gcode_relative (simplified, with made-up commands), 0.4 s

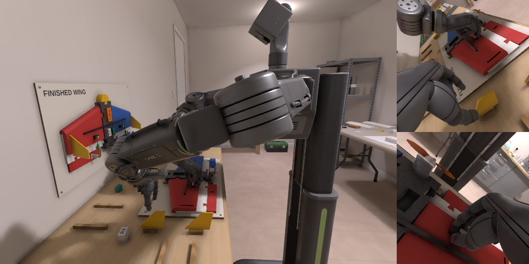R 372 57 44, -2 -1 -100, -100 9 2, 9, tips 13 27 105, 20 47 106, 5 49 106, -8 35 50, -18 34 45. L 470 279 104, 0 0 -100, 0 100 0, 25, tips 13 -13 104, 13 -65 106, 5 -36 62, -9 -34 55, -18 -33 50. Base. Camera 286 770 426, 8 -97 -23, -100 -8 -3

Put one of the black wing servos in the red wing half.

T1 G91 G1 X-0.1 Y-0.1 Z-1.0 A0.0 B0.0 C0.0 S15.3
T1 M100 (thumb) -0.6 -4.9 0.6
T1 M100 (index) 0.3 5.7 0.7
T1 M100 (middle) 0.0 4.7 0.0
T2 G91 G1 X0.0 Y0.0 Z0.0 A0.0 B0.0 C0.0 S25.1
